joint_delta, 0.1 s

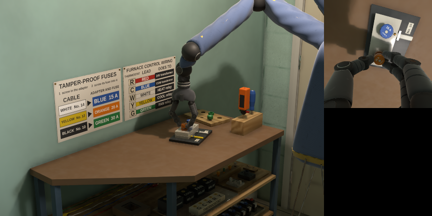R joints 120 -1 -126 95 -52 26 -23, 737 152 80, 0 0 -100, -88 -48 0, 20, tips 0 -21 176, 15 21 178, -15 22 177. Torso joints 639. Camera -669 1781 808, 66 -69 -29, -73 -69 -1

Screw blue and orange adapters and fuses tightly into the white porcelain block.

R473515540493445478737486t500515494i500486495m500490497
